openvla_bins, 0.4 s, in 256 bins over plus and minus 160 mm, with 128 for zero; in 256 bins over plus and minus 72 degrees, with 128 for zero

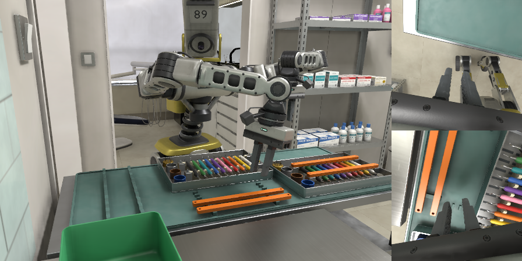R 163 99 785, -17 96 22, -73 -27 63, 21. L 331 -47 1126, 0 96 27, -95 8 -30, 19. Base. Camera 370, 0 -96 -27

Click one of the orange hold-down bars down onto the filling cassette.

128 153 80 129 176 126 49 128 128 128 128 128 128 45 128 128 128
